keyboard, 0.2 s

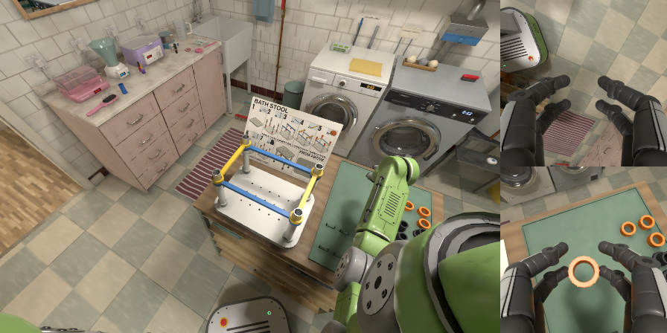R 509 648 433, 44 80 41, 68 0 -74, 37, tips 18 -27 146, 18 27 147, -18 27 147, -18 -27 147. L -598 659 -42, 0 100 0, -100 0 9, 34, tips 18 25 146, 18 -25 146, -18 -25 147, -18 25 147. Base. Head -9 52. Camera 821, 0 79 61, 100 0 0

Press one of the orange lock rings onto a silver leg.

R> a49 r17 w21 k1 q8 j2
